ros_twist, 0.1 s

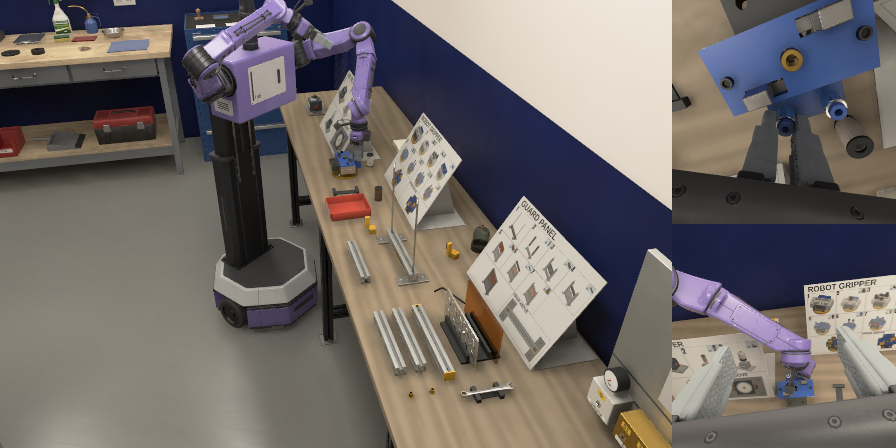R 389 48 560, 47 67 -57, 82 -57 0, 94. L 465 152 83, 0 1 -100, -35 94 1, 17. Base. Camera 1741 -1558 1138, -53 65 -54, 78 63 -2

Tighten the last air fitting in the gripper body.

right_twist: {linear: {x: 0.000, y: 0.000, z: 0.000}, angular: {x: 0.00, y: 0.00, z: 0.00}}
right_gripper: {position: 0.094}
left_twist: {linear: {x: -0.003, y: -0.013, z: 0.000}, angular: {x: 0.01, y: 0.08, z: -1.85}}
left_gripper: {position: 0.000}
cmd_vel: {linear: {x: 0.000, y: 0.000}, angular: {z: 0.00}}
